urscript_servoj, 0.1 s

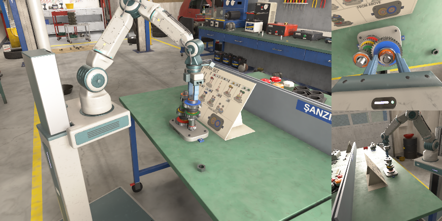R joints 1 34 -55 109 34 55 129, 404 -319 206, 0 0 -100, -37 -93 0, 45. Torso joints 599. Base. Camera -400 -1052 644, 59 68 -43, 75 -66 -2
servoj([0.0147, 0.5919, -0.9657, 1.9022, 0.5953, 0.9618, 2.2576])
rq_move(150)
set_torso([0.599])
set_base([0.000, 0.000, 0.0000])

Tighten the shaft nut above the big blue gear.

servoj([0.0415, 0.5724, -0.9282, 1.9042, 0.5656, 0.9479, 2.1258])
set_base([0.000, 0.000, 0.0006])
